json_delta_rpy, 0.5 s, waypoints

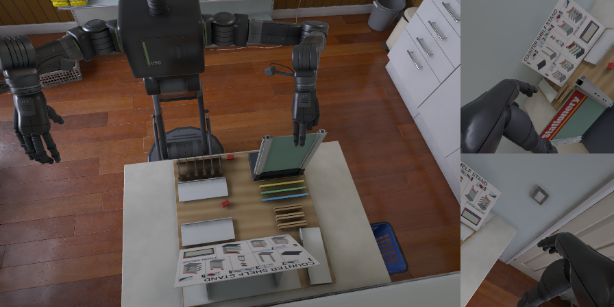R 471 -281 1308, 0 0 -100, 100 0 0, 96, tips 15 -12 123, 21 106 124, 4 106 125, -13 107 122, -28 104 102. L 444 408 1199, 5 20 -98, -97 24 0, 96, tips 15 12 123, 23 -106 124, 6 -107 126, -10 -41 66, -22 -39 60. Base. Camera 930 76 1981, -47 11 -88, 15 99 4

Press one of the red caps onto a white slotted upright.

{"right": {"position": {"x": 1.4, "y": 0.6, "z": 9.0}, "rotation": {"roll": -0.1, "pitch": 0.0, "yaw": 0.0}}, "left": {"position": {"x": 1.7, "y": -0.3, "z": 9.3}, "rotation": {"roll": 0.1, "pitch": 0.1, "yaw": 0.0}, "thumb": {"thumb_x": 0.1, "thumb_y": 0.1, "thumb_z": 0.0}, "index": {"index_x": -0.1, "index_y": -0.1, "index_z": 0.0}, "middle": {"middle_x": 0.1, "middle_y": -0.2, "middle_z": 0.0}, "ring": {"ring_x": -0.1, "ring_y": 0.0, "ring_z": 0.4}, "little": {"little_x": 0.4, "little_y": 0.1, "little_z": 0.3}}, "base": {"forward": 0.1, "left": -0.1, "turn_left": 0.0}}
